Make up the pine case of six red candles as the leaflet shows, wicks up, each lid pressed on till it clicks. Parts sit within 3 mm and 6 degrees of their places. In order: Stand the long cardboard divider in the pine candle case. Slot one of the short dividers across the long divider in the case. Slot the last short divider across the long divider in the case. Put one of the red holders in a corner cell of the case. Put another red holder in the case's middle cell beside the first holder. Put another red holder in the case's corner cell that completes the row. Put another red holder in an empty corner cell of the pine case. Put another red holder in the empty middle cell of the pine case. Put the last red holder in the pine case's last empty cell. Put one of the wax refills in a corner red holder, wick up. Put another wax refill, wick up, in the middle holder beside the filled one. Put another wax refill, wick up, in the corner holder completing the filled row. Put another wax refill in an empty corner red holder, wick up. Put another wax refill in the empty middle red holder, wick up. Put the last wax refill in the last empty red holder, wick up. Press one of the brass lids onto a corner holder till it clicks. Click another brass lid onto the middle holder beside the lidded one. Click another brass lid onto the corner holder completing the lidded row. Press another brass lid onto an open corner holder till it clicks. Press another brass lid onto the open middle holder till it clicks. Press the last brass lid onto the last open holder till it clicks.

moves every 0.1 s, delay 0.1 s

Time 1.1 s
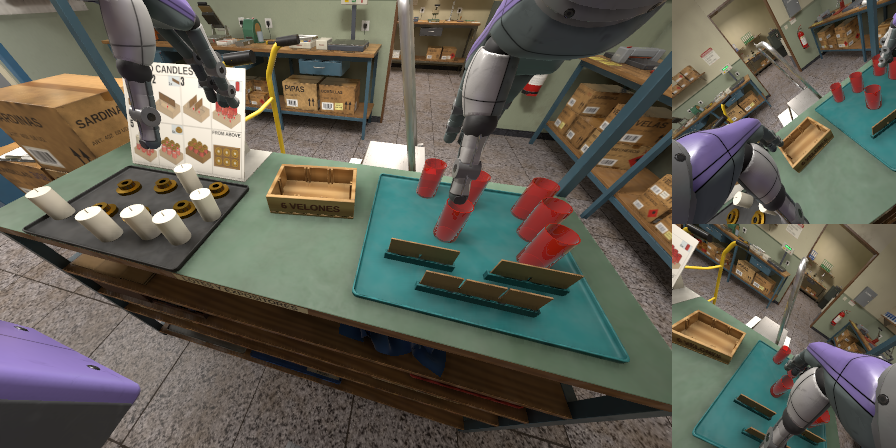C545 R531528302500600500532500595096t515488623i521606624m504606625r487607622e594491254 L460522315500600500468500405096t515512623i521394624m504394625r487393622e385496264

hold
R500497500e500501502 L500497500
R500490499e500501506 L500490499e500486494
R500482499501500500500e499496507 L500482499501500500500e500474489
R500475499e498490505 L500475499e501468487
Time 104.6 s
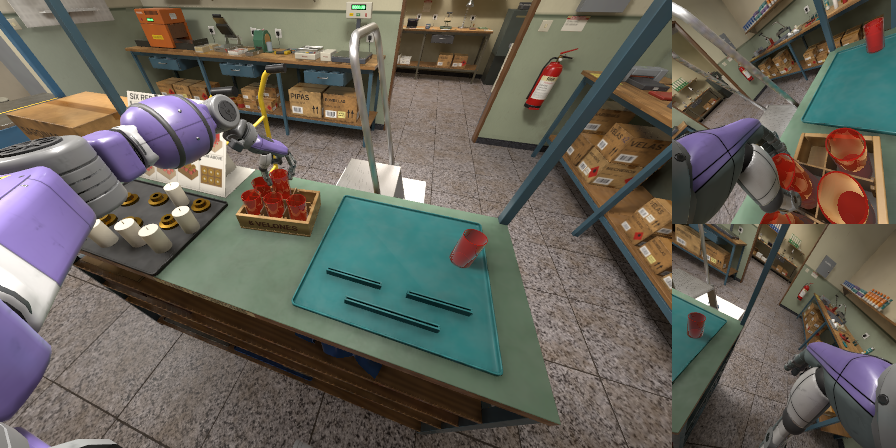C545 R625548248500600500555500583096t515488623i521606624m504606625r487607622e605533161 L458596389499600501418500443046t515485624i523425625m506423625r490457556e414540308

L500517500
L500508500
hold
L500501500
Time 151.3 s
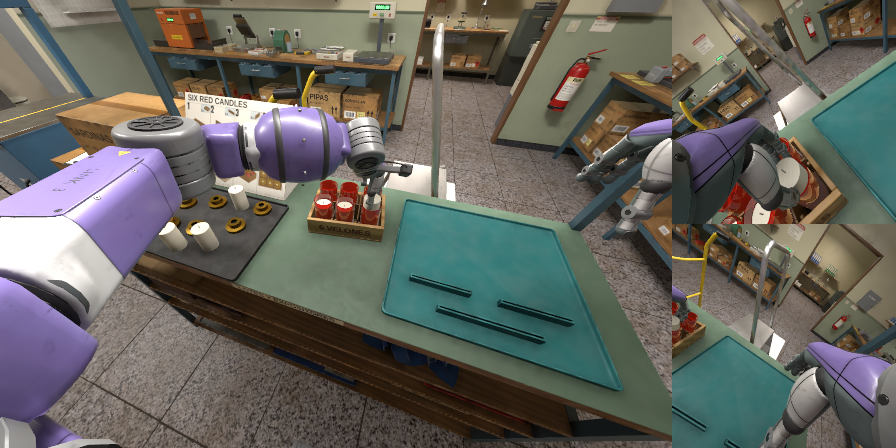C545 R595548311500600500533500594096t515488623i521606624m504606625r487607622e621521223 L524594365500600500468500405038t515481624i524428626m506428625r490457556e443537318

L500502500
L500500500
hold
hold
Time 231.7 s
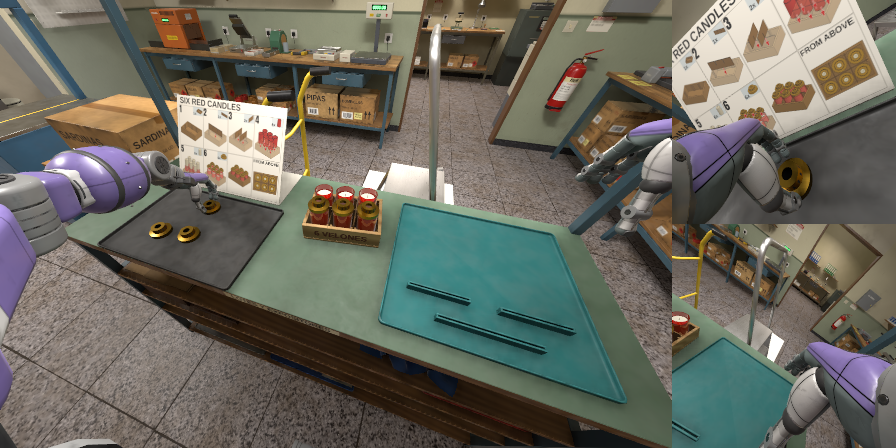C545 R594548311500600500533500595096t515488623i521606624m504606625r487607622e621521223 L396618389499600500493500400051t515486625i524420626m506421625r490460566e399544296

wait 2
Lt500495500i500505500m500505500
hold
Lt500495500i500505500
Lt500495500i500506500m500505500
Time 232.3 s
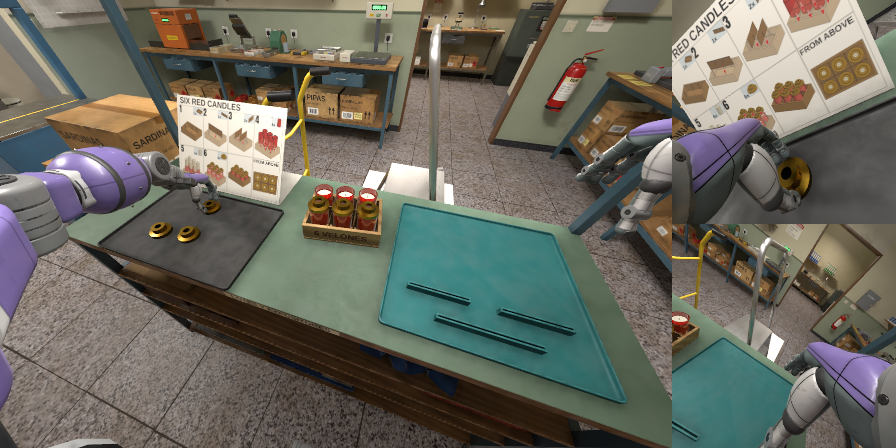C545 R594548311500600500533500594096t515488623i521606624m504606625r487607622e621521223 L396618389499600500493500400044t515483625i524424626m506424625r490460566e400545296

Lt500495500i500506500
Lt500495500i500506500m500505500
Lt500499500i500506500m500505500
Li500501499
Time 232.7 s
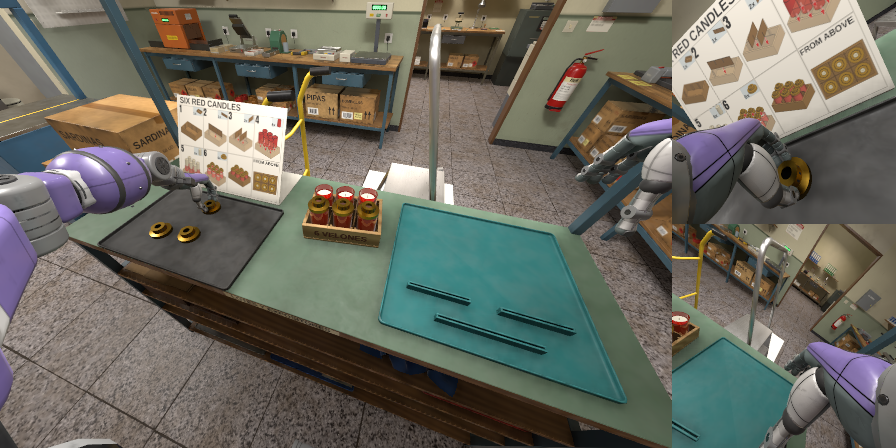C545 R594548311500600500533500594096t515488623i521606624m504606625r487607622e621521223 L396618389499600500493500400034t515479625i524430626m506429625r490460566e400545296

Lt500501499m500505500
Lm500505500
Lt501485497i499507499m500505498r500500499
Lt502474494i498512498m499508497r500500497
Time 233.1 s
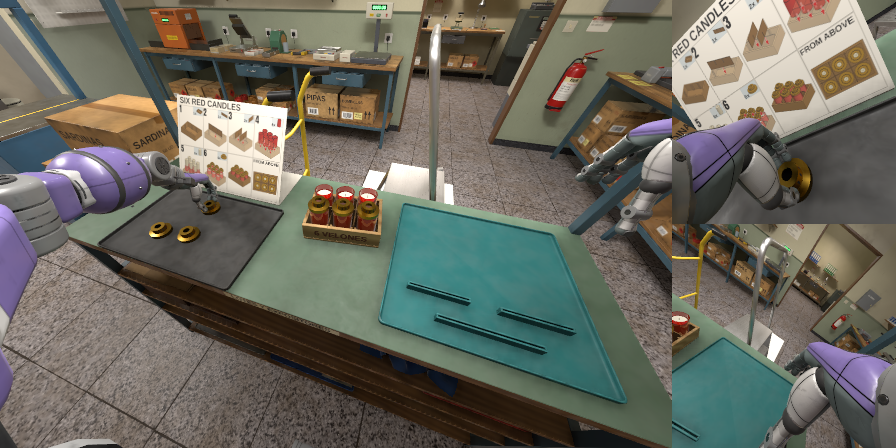C545 R594548311500600500533500594096t515488623i521606624m504606625r487607622e621521223 L396618389499600500493500400034t515481624i524431625m506434626r490460566e400545296

Lt501481497i499509499m500505498
Lt502480495i499510498m500508497r500500497
L500495500t502477494i499512497m500510496r500500497
L502486500t502475493i498513496
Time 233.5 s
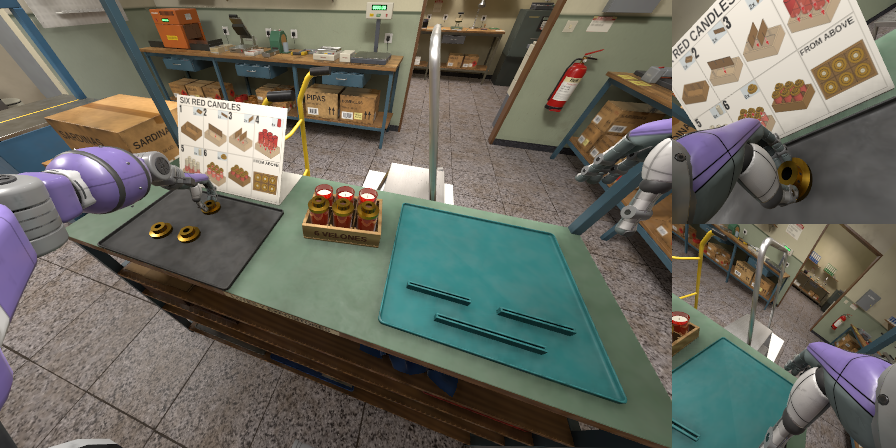C545 R594548311500600500533500594096t515488623i521606624m504606625r487607622e621521223 L396618389499600500493500400030t515477624i524432626m507433625r490460563e399544296

L510478499500502500500t502476493r500500497
L522474498500505500500r500499497e491483495
L534476498500508500500
L544481497500509500500t503473492i498515496m499512495r500499498
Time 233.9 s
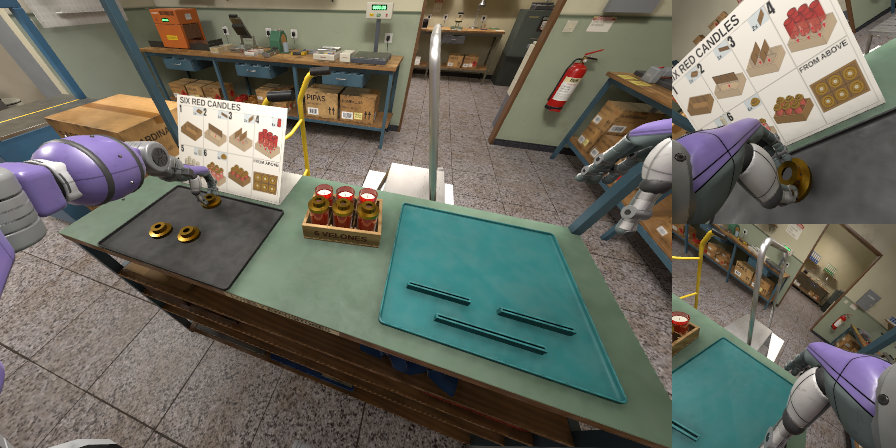C545 R594548311500600500533500594096t515488623i521606624m504606625r487607622e621521223 L400610389499600500490500401029t514477624i524432625m506433625r490460559e396540294

L550485497500510500500t504469490i498516495m499514494r500499498
L551486496500511500500t504466488i497518494m499515493
L551485496500511499500i497518494r500499499
L550486496499510499500m500513494r500499499
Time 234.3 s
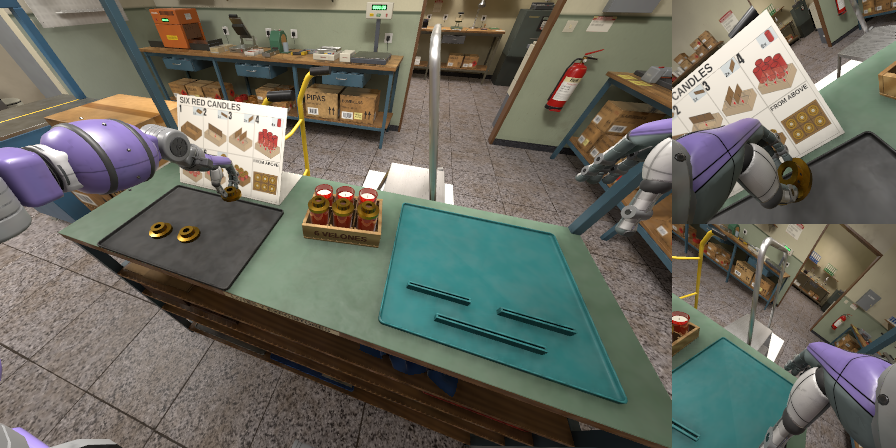C545 R594548311500600500533500594096t515488623i521606624m504606625r487607622e621521223 L421602387499600501475501403028t514477624i524432625m505435624r490458557e396536294

L551486497499510500500t504470490i498517495m500512495e510494510
L550486497500510500500t503477493i498514496m501509497r500499499e512494512
L551485496500511500500e513496512
L549486496500510499500e515497514
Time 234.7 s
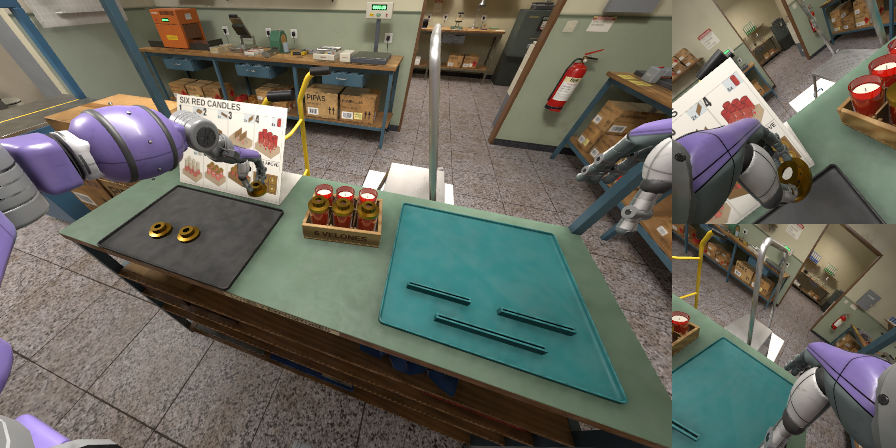C545 R594548311500600500533500594096t515488623i521606624m504606625r487607622e621521223 L443596386499600501460500408028t515477624i524432625m505434625r490457556e400535298

L550487496499510499500
L551485497500511500500
L552486496500511500500
L551487496500510500500
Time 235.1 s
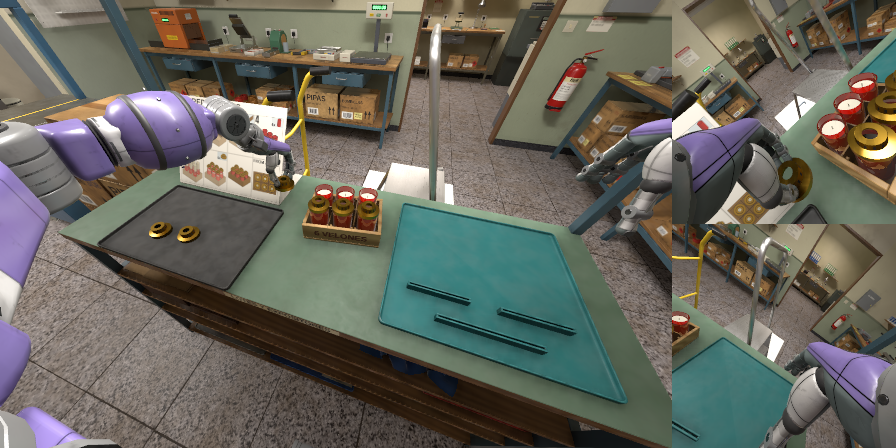C545 R594548311500600500533500594096t515488623i521606624m504606625r487607622e621521223 L468589384499600501445500417029t515477624i524432625m506434625r490457555e410533306

L547489497500510500500e525495515
L544493497500509500500
L535501498500507499500
L518511499
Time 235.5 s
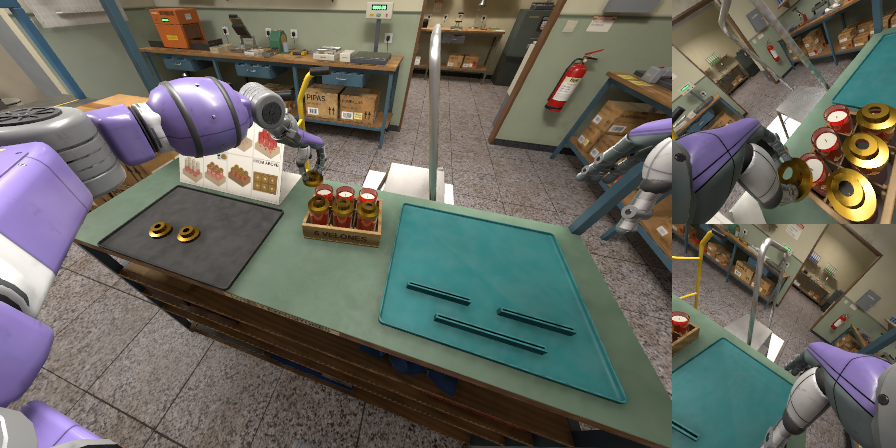C545 R594548311500600500533500594096t515488623i521606624m504606625r487607622e621521223 L488585383499600501434500425029t515477624i524432625m506434625r490457555e420533312

L506512500500501500500
L501508500
hold
hold
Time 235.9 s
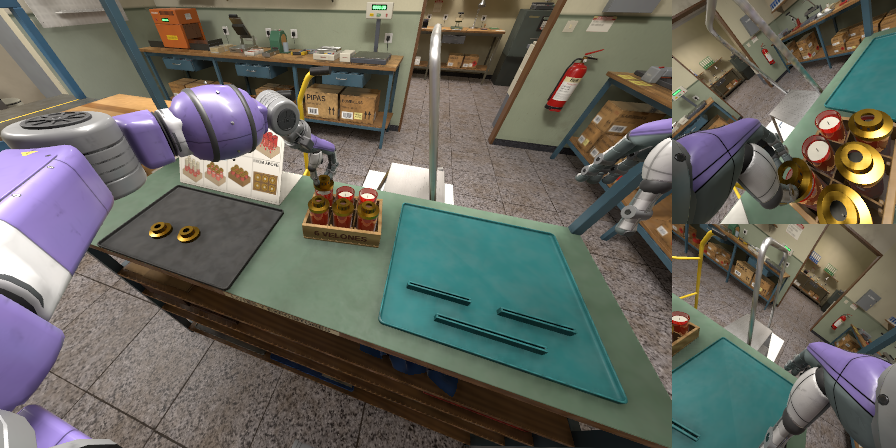C545 R594548311500600500533500595096t515488623i521606624m504606625r487607622e621521223 L491589382499600500432500426029t515477624i524432625m506434625r490457555e422534312

hold
hold
hold
L498502499503501496500
L496503498506501493500
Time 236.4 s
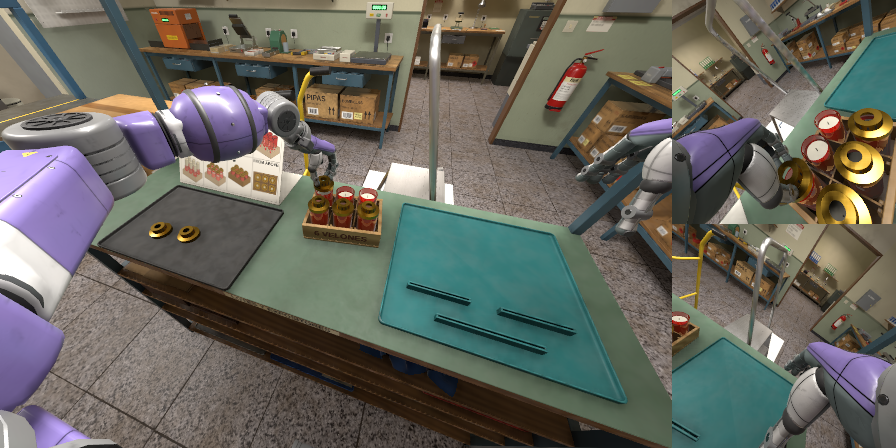C545 R594548311500600500533500594096t515488623i521606624m504606625r487607622e621521223 L491589382500600501432501427029t515477624i524432625m506434625r490457555e422534312

L495504497507500492500t503475493i497515495
L497504497506500492500t502477494
L498505498503500495500
L500506500501500498500i498514496m500509497
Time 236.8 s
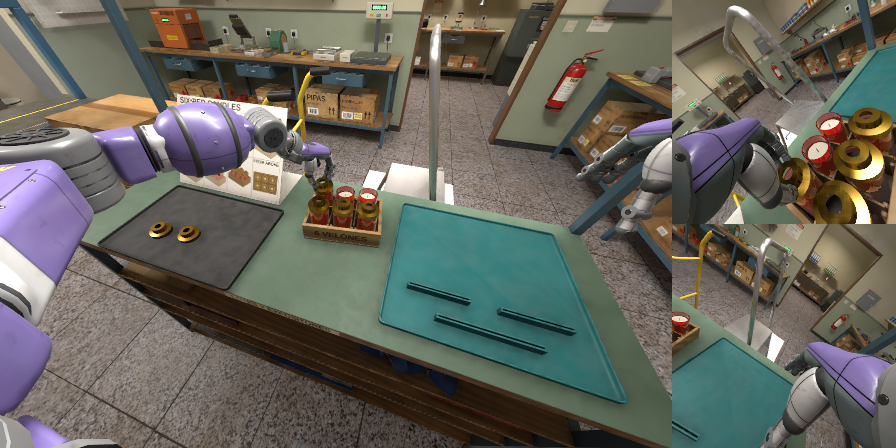C545 R594548311500600500533500595096t515488623i521606624m504606625r487607622e621521223 L490591382511599510433515428029t515477624i523433625m506434625r490457555e415537309

L501504502
L502503502499500500500
L502503502497500502500
L502503502496500504500
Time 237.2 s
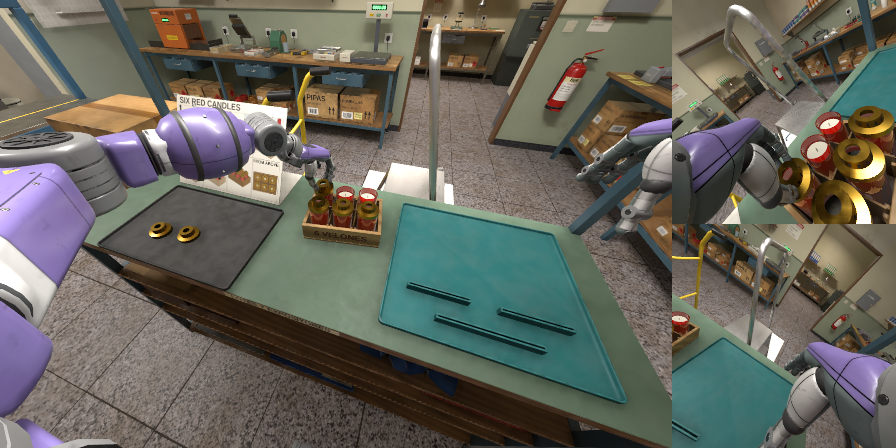C545 R594548311500600500533500594096t515488623i521606624m504606625r487607622e621521223 L490593382512599509433515428029t514477624i524433625m506434625r490457555e415538308

L503503502494500506500
L502504502493500507500
L501506501495500505500
L500508500
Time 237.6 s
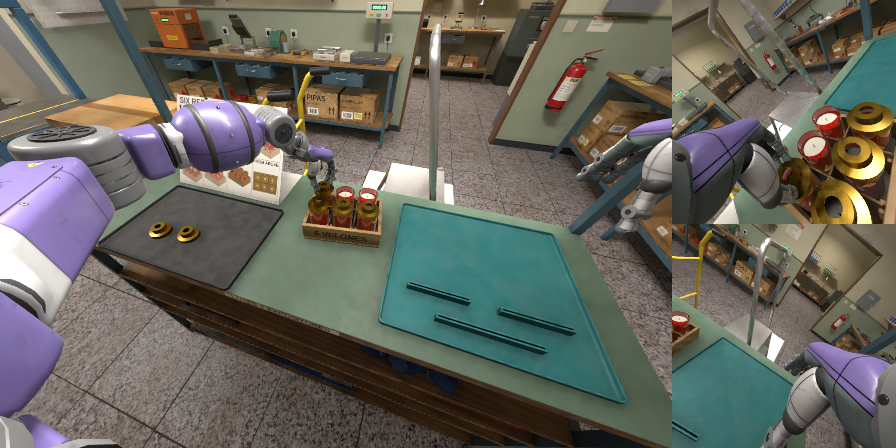C545 R594548311500600500533500594096t515488623i521606624m504606625r487607622e621521223 L491594383504600501432503427029t514477624i524433625m506434625r490457555e420538311

L499511500t503474492i498515495m500509496
L499514500t504471491i498517495m500511496
L499514500t504468489i497518494m500512495
L499513500t504465488i497517495m499513495
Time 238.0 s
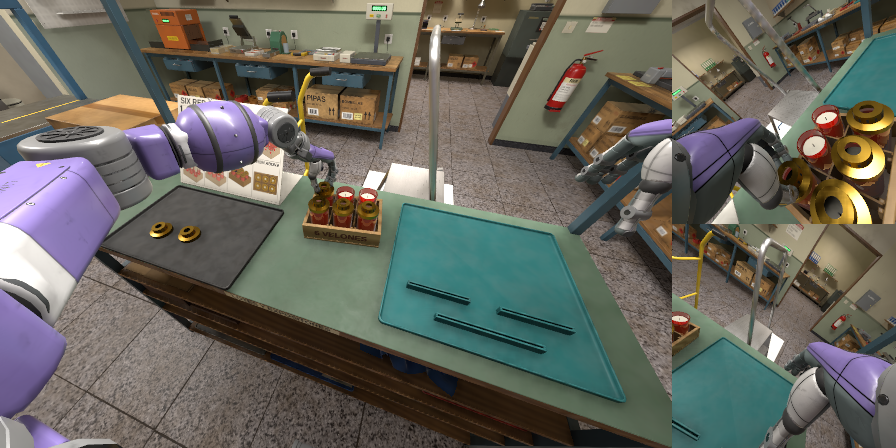C545 R594548311500600500533500595096t515488623i521606624m504606625r487607622e621521224 L491595383503600500432502427029t514477624i524433625m506435624r490457555e422538313

L499506500m499513494e498498499
L499497500i498517495
L499490500
L500485500t504470490i498516495m500512495
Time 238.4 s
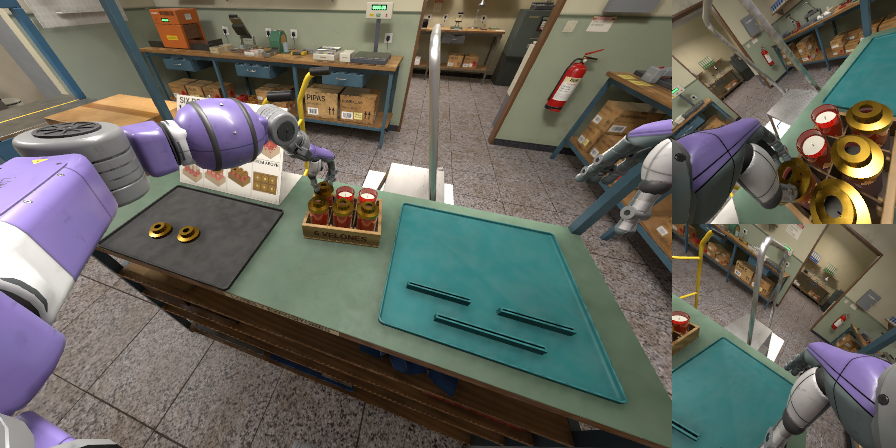C545 R594549311500600500533500594096t515488623i521606624m504606625r487607622e621521223 L490594382502600499432501427028t514476624i524432625m506434625r490457555e422537312

L500487500t503477493i498513496m500509496
L500493500
Lt503475492i497514496m500510496
L500498500t504471490i497516495m500512495
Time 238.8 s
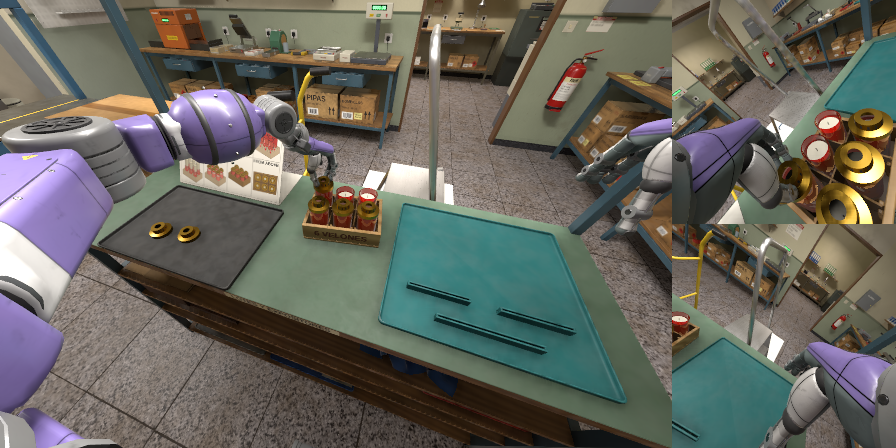C545 R594548311500600500533500594096t515488623i521606624m504606625r487607622e621521223 L490590383503600500432502427029t514477624i525432625m506434624r490457555e421535312

Lt504468489i497517495m500513495
Lt504467488i498518494m500514494
hold
hold
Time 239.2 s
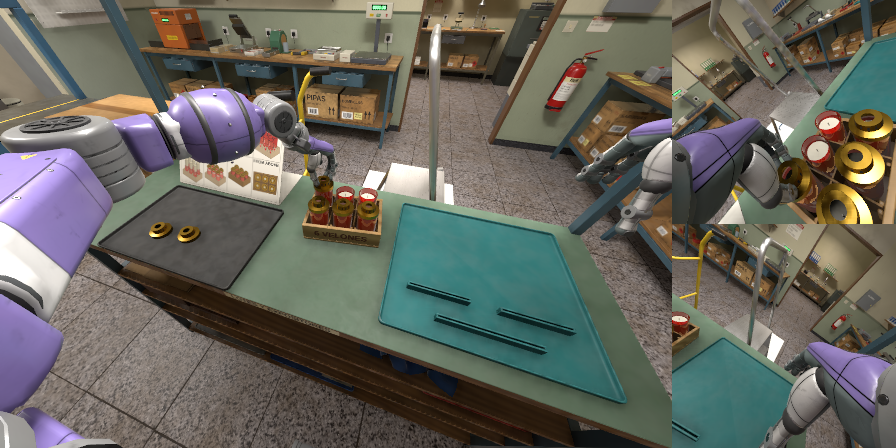C545 R594548311500600500533500594096t515488623i521606624m504606625r487607622e621521223 L490590383503600500432502427028t514476624i525432625m506434624r490457555e421535312

hold
L500506499
L501511499499500499500
L501512499
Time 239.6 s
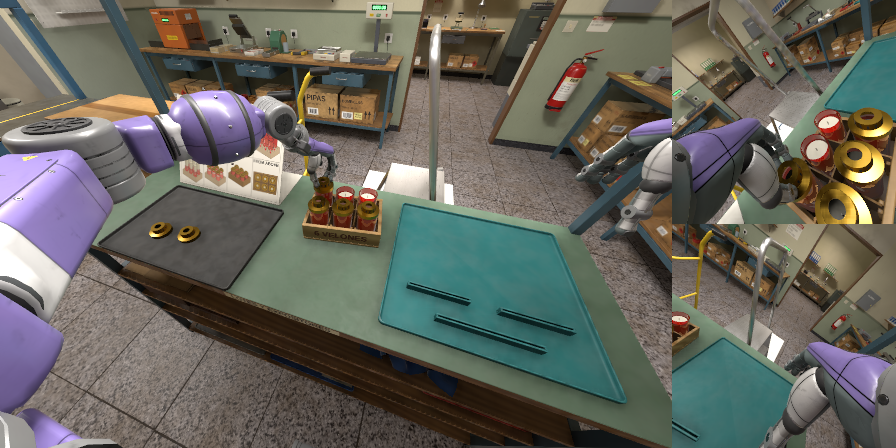C545 R594548311500600500533500594096t515488623i521606624m504606625r487607622e621521223 L490591382503600500432502427028t514476624i525432625m506434624r490457555e421535312

L500508500
L500506500
L500504500
hold
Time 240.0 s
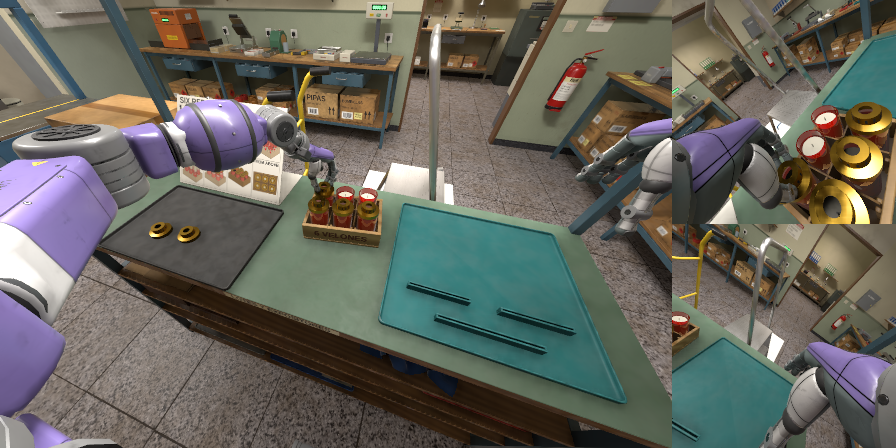C545 R594548311500600500533500594096t515488623i521606624m504606625r487607622e621521223 L491595382504600499432502427028t514476624i525432625m506434624r490457555e421537312

L500502499
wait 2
Lt504475492i497514496m500511496
L500501500t501491498i499505499m500504499
L500500500t500501500i500499500m500499500
L500499500t500501500
L500497500t500501500i500498500m500498500
L499495500t500502500i500498500m500498500
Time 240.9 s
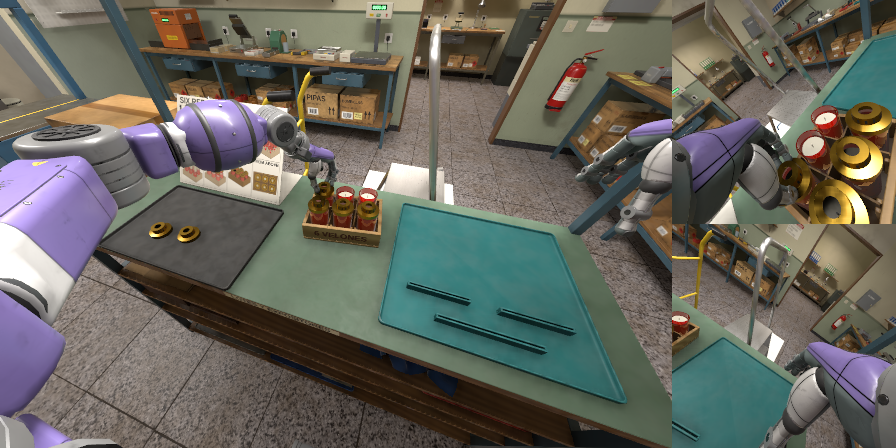C545 R594549311500600500533500594096t515488623i521606624m504606625r487607622e621521223 L491595382503600499432502427032t514478624i525431626m506432625r490457555e421537312

L500494500t500505500i500494500m500494500r500501502
L500496500t501509500i499490500m500489500r500501505
Lt501507500i499492500r500501505
Lt501504500r500501505
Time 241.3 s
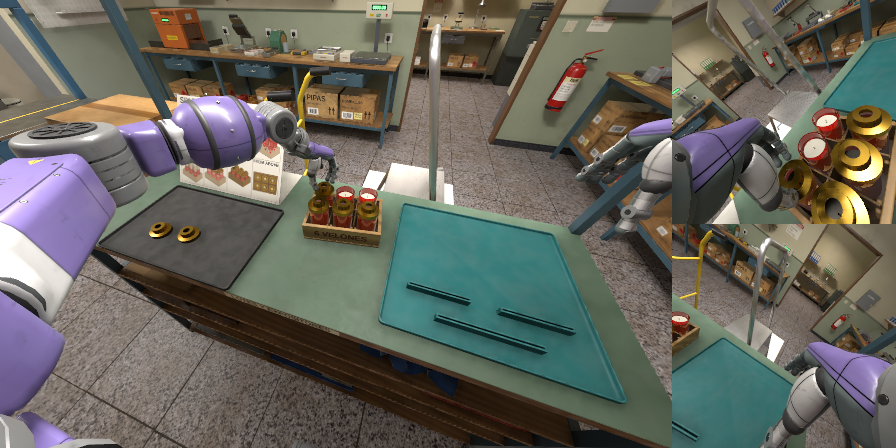C545 R594548311500600500533500594096t515488623i521606624m504606625r487607622e621521223 L491593382504600499432502427042t514483624i525425626m506426625r490458557e421537312

Lt501500500r500501505
Lr500501505
L500498500r500501504
L500489500
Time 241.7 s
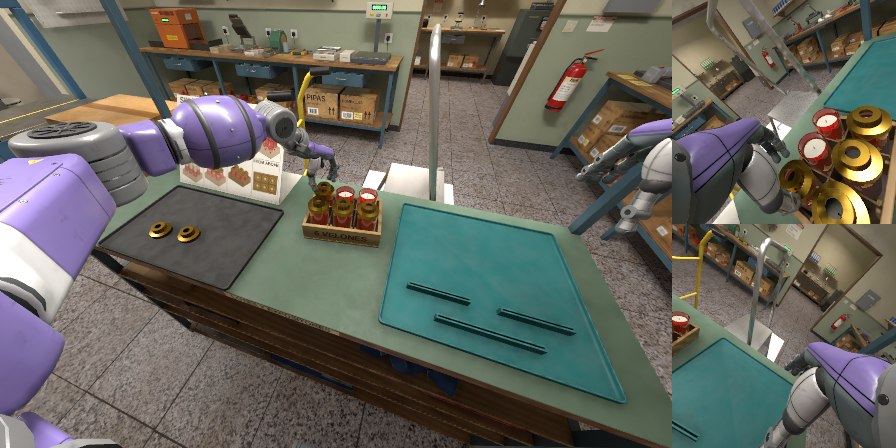C545 R594548311500600500533500594096t515488623i521606624m504606625r487607622e621521223 L491593382503600499432502427051t515486624i524421626m506420625r490459564e421537312

L497479499
L485476496500499500500e485487494
L470483492e475489488
L457496490500498500500
